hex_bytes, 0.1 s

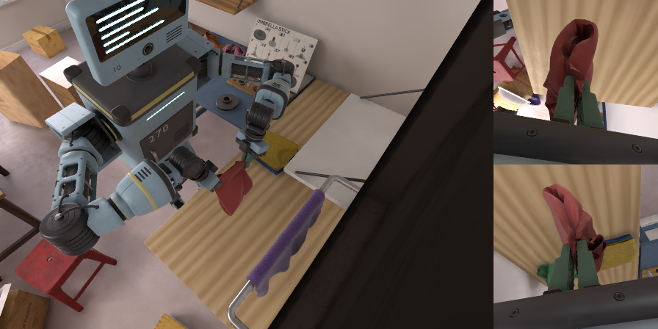R -135 796 495, 28 93 24, -67 1 74, 7. L -37 813 585, -28 93 -25, 68 1 -74, 6. Base. Camera 1854, -3 81 58, 100 4 0

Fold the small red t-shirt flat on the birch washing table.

800800800800800800F00800800800800800800FFF7F787288B
